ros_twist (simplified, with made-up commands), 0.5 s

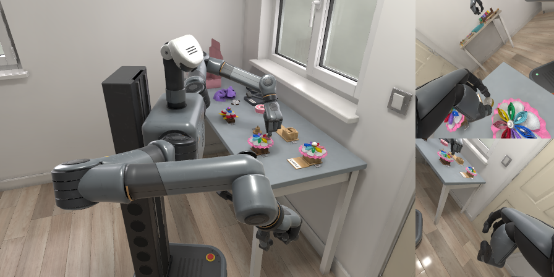R 343 -405 204, -1 0 -100, 74 67 0, 8, tips 17 29 108, 25 63 109, 6 44 75, -13 40 67. L 406 282 125, 1 0 -100, -29 96 -1, 7, tips 15 -29 123, 25 -60 125, 6 -45 63, -14 -43 57. Base. Camera 234 -897 757, -8 87 -49, 100 8 -1

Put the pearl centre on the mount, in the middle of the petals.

right_twist: {linear: {x: 0.000, y: 0.000, z: 0.000}, angular: {x: 0.00, y: 0.00, z: 0.00}}
right_gripper: {position: 0.008}
right_thumb: {thumb_x: 0.000, thumb_y: 0.000, thumb_z: 0.000}
right_index: {index_x: 0.000, index_y: 0.000, index_z: 0.000}
right_middle: {middle_x: 0.000, middle_y: 0.000, middle_z: 0.000}
right_ring: {ring_x: 0.000, ring_y: 0.000, ring_z: 0.000}
left_twist: {linear: {x: -0.047, y: 0.075, z: -0.026}, angular: {x: 0.00, y: 0.00, z: 0.00}}
left_gripper: {position: 0.000}
left_thumb: {thumb_x: 0.000, thumb_y: 0.000, thumb_z: 0.000}
left_index: {index_x: 0.000, index_y: 0.000, index_z: 0.000}
left_middle: {middle_x: 0.000, middle_y: 0.000, middle_z: 0.000}
left_ring: {ring_x: 0.000, ring_y: 0.000, ring_z: 0.000}
cmd_vel: {linear: {x: 0.000, y: 0.000}, angular: {z: 0.000}}
